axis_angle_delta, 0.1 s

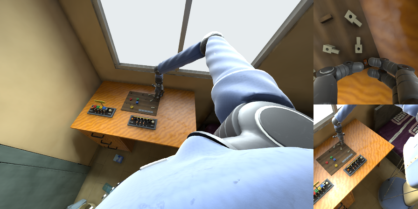R 781 -448 774, -1 0 -100, 40 -92 0, 9, tips 0 -17 159, 15 15 160, -15 15 160. Base. Head -30 53. Camera 123 -45 1667, 52 -30 -80, -50 -87 0

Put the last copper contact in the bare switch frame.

position: 0.0 0.0 0.0; rotation: -0.10 -0.96 -0.28 0.1; gripper: 0.4; thumb: 0.0 0.4 0.0; index: 0.0 -0.4 0.0; middle: 0.0 -0.4 0.0
base: 0.0 0.0 0.0
